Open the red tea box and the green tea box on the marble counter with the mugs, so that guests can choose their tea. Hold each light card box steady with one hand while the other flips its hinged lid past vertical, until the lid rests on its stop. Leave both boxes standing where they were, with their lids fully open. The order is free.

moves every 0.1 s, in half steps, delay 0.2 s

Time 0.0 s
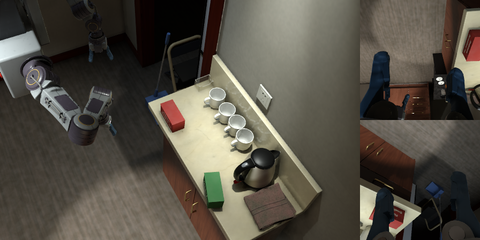C556 R438857475504600502402503520072e435775425 L430826547506599485599496515072e389736588

hold
B501496494
B505487480
B509474462
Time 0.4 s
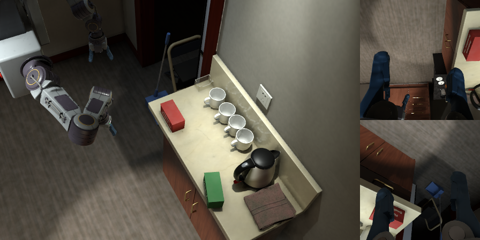C556 R437857475504600503402503520072e435775425 L430826547506599485599496515072e389736588

B511464447
B512458440
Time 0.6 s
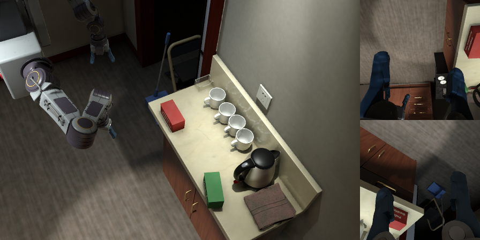C556 R438857470504600502403503524072e434775421 L434826542505599484599496511072e392736586

B512459440
B510465448
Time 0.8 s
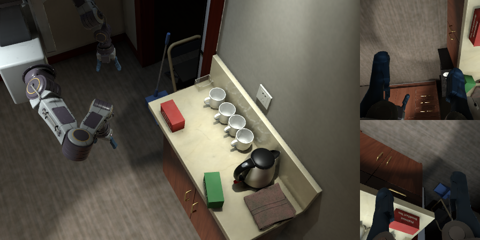C556 R440857456504600502405503532072e432775410 L442826529504599484600496503072e403736577

B506475463
B502488482
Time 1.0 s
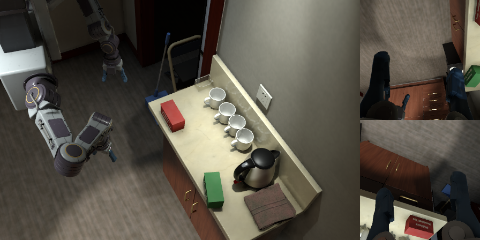C556 R441857442504600502409503540072e428775397 L449825515503599484600496494072e415736566

hold
hold
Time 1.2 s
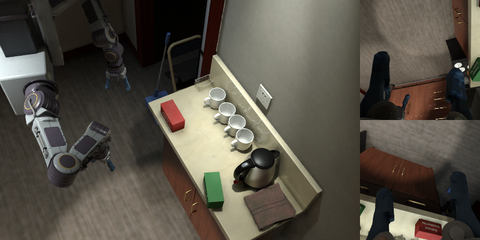C556 R440857436504600502410503544072e424775388 L451826507502599484599496489072e422736558

hold
hold
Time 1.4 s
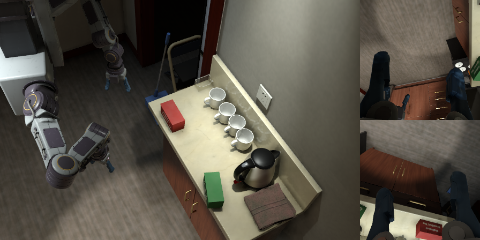C556 R440857435504600502411503545072e424775387 L451826507502599484599496489072e422736556

hold
R500502500 L500502500
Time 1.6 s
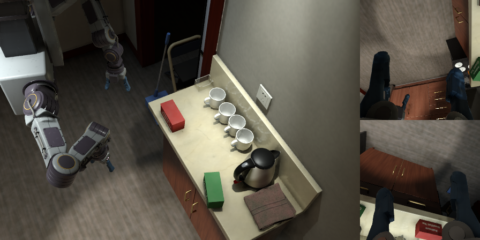C556 R440857435504600502411503545072e424775388 L451826507502599484599496489072e422736557

R500508500e500508500 L500508500e500508500
R500518500e500518500 L500518500e500518500
R500532500e500534500 L500532500e500532500
R500544500e500544500 L500544500e500544500
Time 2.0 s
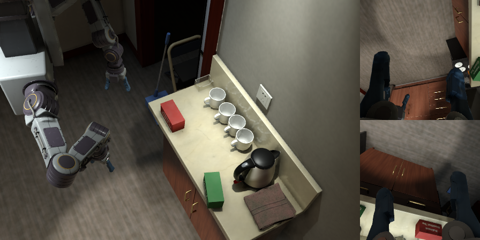C556 R440858435504600502411503545072e424775388 L451826507502599484599496489072e422736557

R500556500e502552502 L500556500e502554500
R500564500e504554502 L500564500e504560498
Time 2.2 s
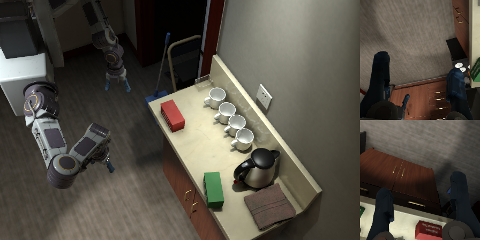C556 R440860435504600502411503545072e424778388 L451828507502599484599496489072e422738557

R500566500e504556502 L500566500e504560498
R500562500e502556502 L500562500e502558498
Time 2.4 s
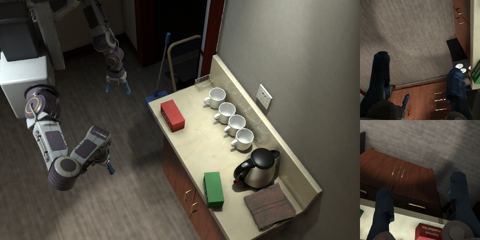C556 R440864435504600502411503545072e424782388 L451832507502599484599496489072e422742557

R500558500e500556500 L500558500e500556500
R500556500e500556500 L500556500e500556500
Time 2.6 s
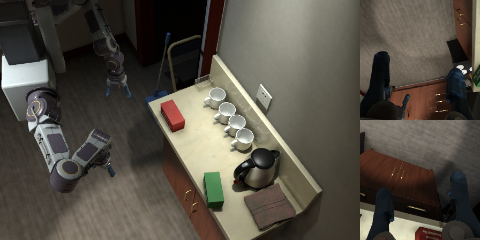C556 R440870435504600501411503545072e425786388 L451838507502599484599496489072e423747557

R500554500e498556500 L500552500e500554502
R500552500e498554500 L500550500e500552502
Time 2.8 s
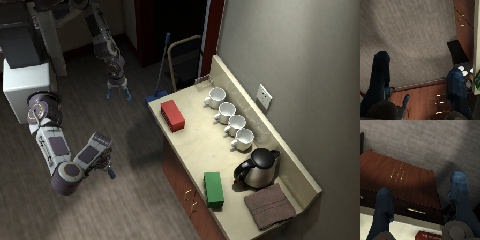C556 R440875435504600501411503545072e425791388 L451843507502599484599496489072e423752556

R500550500e498552500 L500550500e500552500
R500552500e500552500 L500552500e500552500
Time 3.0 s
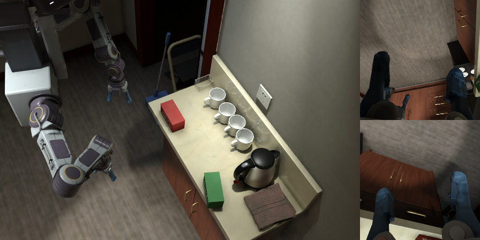C556 R440879435504600502411503545072e425795388 L451847507502599484599496489072e423756556

R500552500e500552500 L500552500e500552500
R500550500e500552500 L500550500e498552500
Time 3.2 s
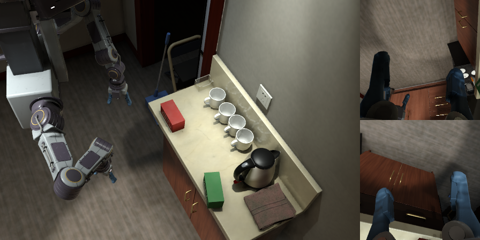C556 R440883435504600502411503545072e425800388 L451851507502599484599496489072e423761557

R500554500e500554500 L500554500e500554500
R500552500e500554500 L500552500e498554500
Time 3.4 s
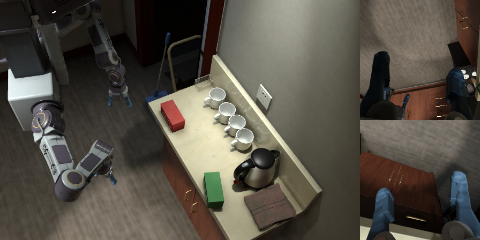C556 R440888435504600502411503545072e425804388 L451856507502599484599496489072e423765557

R498556500e500556500 L500556500e500556500
R500554500e500556500 L500556500e500556500
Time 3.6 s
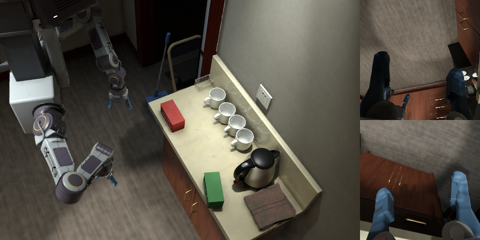C556 R440892435504600502411503545072e425808388 L451860507502599484599496489072e423769557

R500556500e500556500 L500558500e500556500
R500556500e500556500 L500556500e500556500
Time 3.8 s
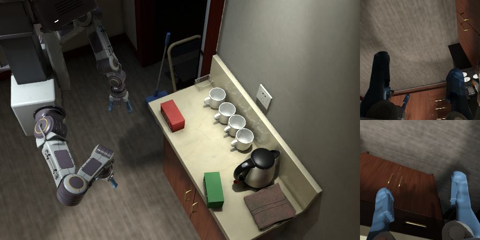C556 R440896435504600502411503545072e425813388 L451864507502599484599496489072e423774557

R500554500e500556500 L500554500e500554500
R500550500e498554498 L500548500e498552500
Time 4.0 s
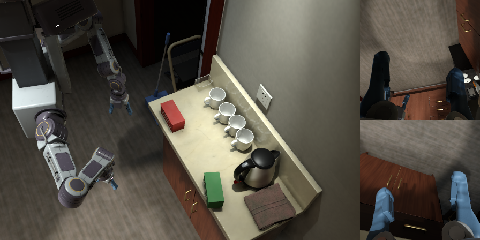C556 R440901435504600502411503545072e425817388 L451869507502599484599496489072e423778557

R500540500e494554496 L500540500e494546502
R500528500e494540498 L500528500e494534502
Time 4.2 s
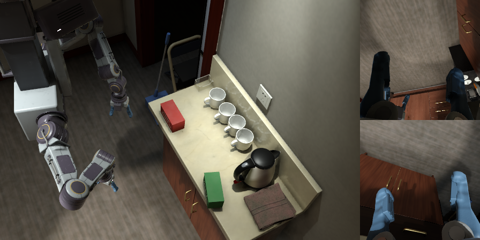C556 R440905435504600501411503545072e425822388 L451874507502599484599496489072e423783557

hold
hold
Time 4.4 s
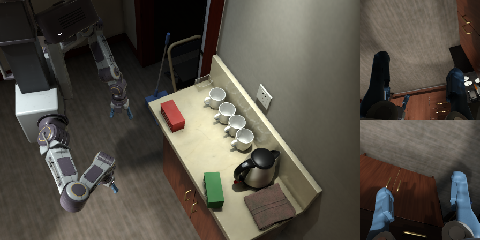C556 R440909435504600502411503545072e424826388 L451877507502599484599496489072e423787557

hold
hold
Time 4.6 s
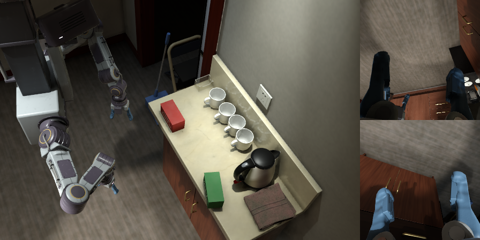C556 R440910435504600502411503545072e424829387 L451879507502599484599496489072e422789557

R517500513500484496460 L511504511498516496500
R536498528501470492460 L522506523495532490500
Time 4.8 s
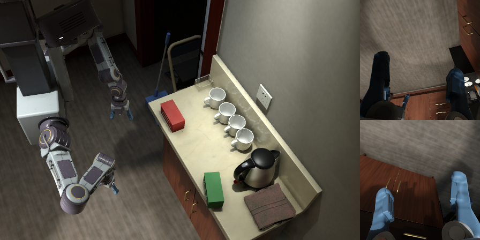C556 R440911435504600502411503545072e424829387 L451879507502599484599496489072e422789557

R553496544501452488460 L532508534493548484500
R562494556503442486500 L537510541493558480500
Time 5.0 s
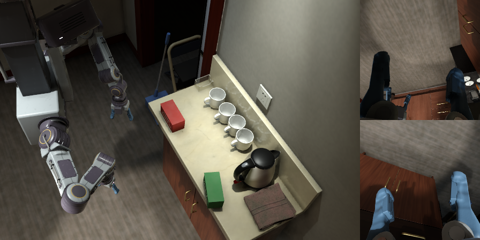C556 R441911436505600502409504541072e425828388 L452879507502599483599495485072e422789557

R567492565501434484460 L541512547492566476500
R569490575501428480460 L546512553494572472500
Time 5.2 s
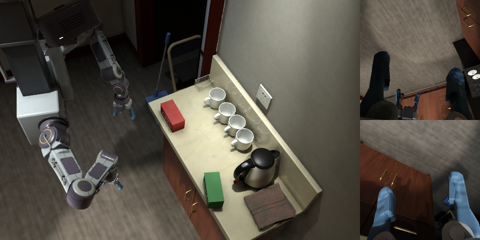C556 R445910440508600503404507529062e429825391 L455880510504598480595490471072e422789559

R572486585498422478460 L550512559494578468500
R573484595496418476460 L553514562493584464500
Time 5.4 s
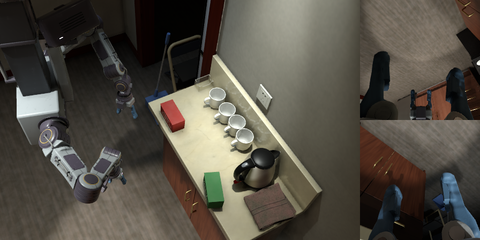C556 R451910445512599505401511510045e435822395 L458881514506597477587484454072e422789562

R571482601492414472500e564478582 L553514564495588460500
R572480609490412471500 L555516568497590456500
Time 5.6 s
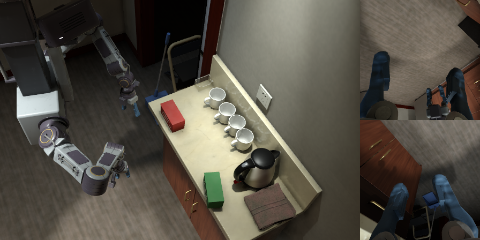C556 R457909452517598507402517488027e441820401 L462882519510596474573475437072e422790564

R568478613488410469500 L557516570499590454500
R566476618486410467500 L557518572501590452500
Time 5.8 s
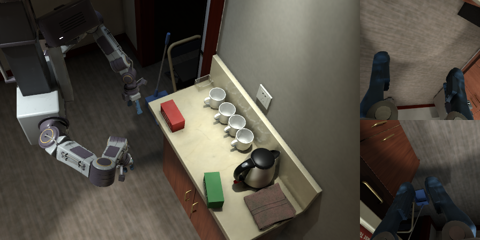C556 R463907460522597509409524465009e447817408 L467883524513594469552467421072e422790568

R563476620482410465500 L559518572502590450500
R559476622480410465500 L559520572504588448500
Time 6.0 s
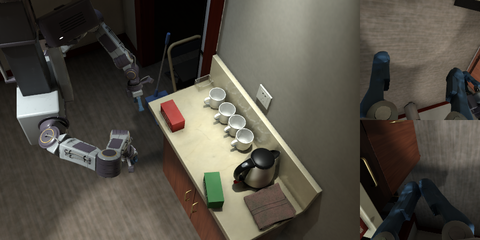C556 R468905469527595512424529443000e452816416 L471884530517592465526462411072e422792571

R557476622477412464500 L559520570506586445500
R553478623475416464500 L557522568508582445500
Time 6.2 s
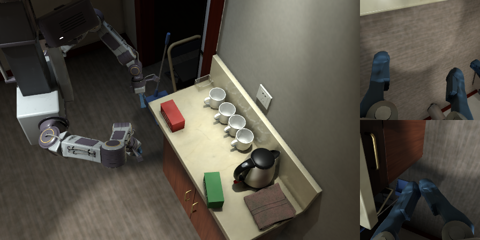C556 R473904479533593515444532424000e455814424 L476886536520590461498460408072e422794574

R550480619475420464500 L557524564508578445500
R546482617473424464500e503496602 L555526562510574445500
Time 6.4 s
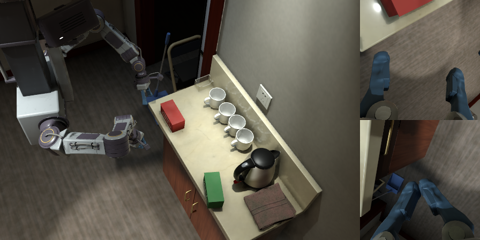C556 R478902489538591518467531411000e457812433 L481888541524587457470464412072e423797576

R546486611473430464500e499502596 L554530554510568447500
R544490605474436466500 L554532548510562449500
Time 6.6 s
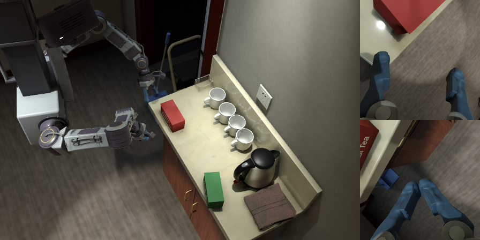C556 R482900498543588520491527404000e458811443 L486889546527584453446473420072e425801579

R541498595474444468500 L549536537511556453500
R540504585476450472500 L546538527509548457500
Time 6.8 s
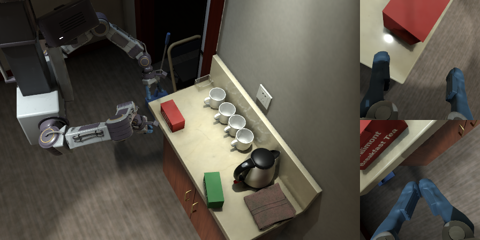C556 R485899505546586522508521403000e458811451 L489891550529582451432481429072e426805580

R539516569482462477500 L539538509508536467500
R536522554489474483500 L530536498504524478500
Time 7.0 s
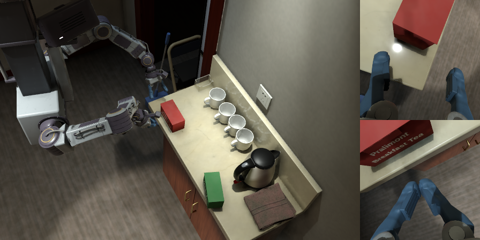C556 R489899515550583524529510405000e458812458 L494895554532579448417496444072e428811582

R526520532493486490500 L520526493503514488500
hold
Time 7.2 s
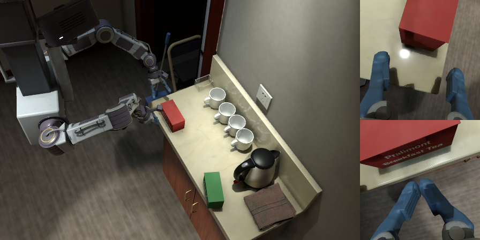C556 R492901521553581526540503408000e457814465 L497898555533577446412505453072e430817582

hold
hold
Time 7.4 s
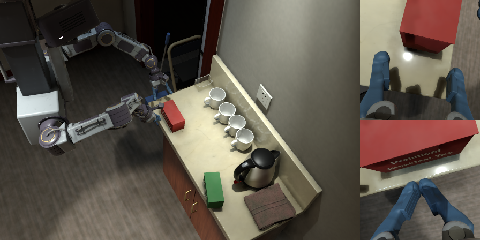C556 R493902524554580526543501410000e456816468 L499900555534577445411508456072e431821581

hold
hold
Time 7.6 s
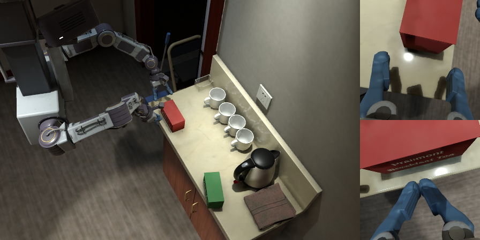C556 R494903524554580526544500410000e456816469 L499900555534576445410509457072e431821581

R508504499 L507510483496498504500
R516510501 L514522467495498508500
R524514504 L519532459495498508500
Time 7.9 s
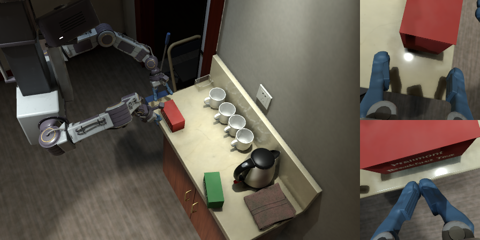C556 R494903524554580526544500410000e456817469 L499900554534576445410509457072e431821581

R527518508 L519534461
R525516512 L516530469
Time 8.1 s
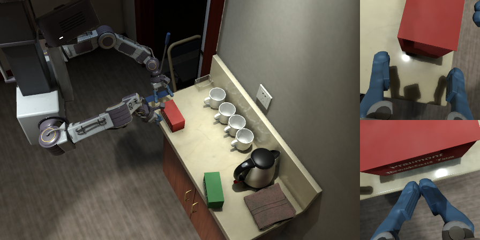C556 R496903525554580526544500410000e456817469 L500902552532576444410505456072e432824580

R521512513 L510524477
R517506507 L507516483
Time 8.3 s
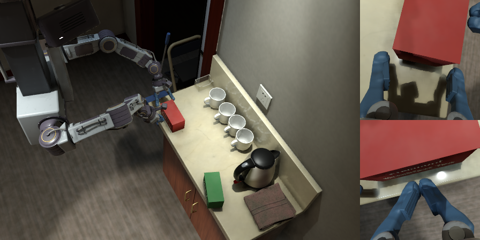C556 R498905525554580526544500410000e456819470 L502905548531576443410504456072e433828578

R512498505 L505510492500500500491
R508492503
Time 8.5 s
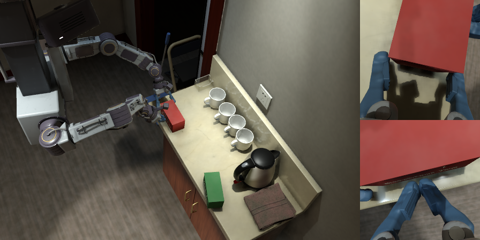C556 R500906526554580526544500410000e456821471 L503907547531576443410504456072e434831577

R504486504 L502502498
R502478502
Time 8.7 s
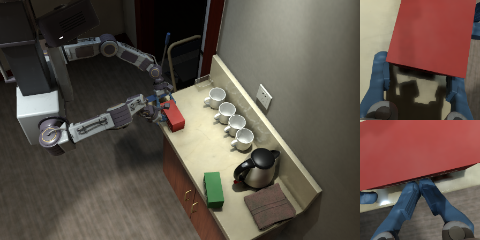C556 R501906527554580526544500410000e456821471 L503908546531576443410504456069e434832576

R502470500
R502464500
